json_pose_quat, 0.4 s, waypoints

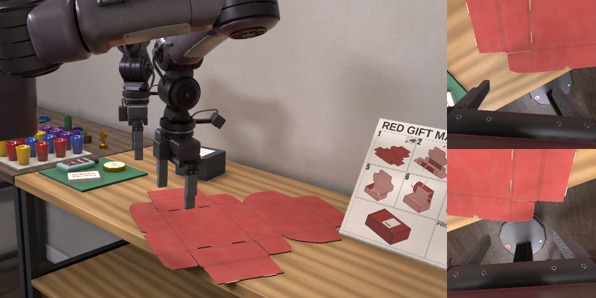R 393 -128 161, 1 6 -100, -14 -99 -6, 110. L 496 186 160, -3 -5 -100, -47 -88 6, 110. Base. Camera -219 -995 543, 62 74 -26, 77 -64 3
{"right": {"position": [0.393, -0.128, 0.161], "rotation": [0.031, -0.997, 0.069, -0.003], "gripper": 0.110}, "left": {"position": [0.496, 0.186, 0.160], "rotation": [0.030, 0.970, -0.243, -0.007], "gripper": 0.110}, "base": [0.000, 0.000, 0.000]}

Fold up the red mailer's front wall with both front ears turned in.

{"right": {"position": [0.394, -0.128, 0.091], "rotation": [0.032, -0.997, 0.070, -0.003]}, "left": {"position": [0.496, 0.185, 0.090]}}
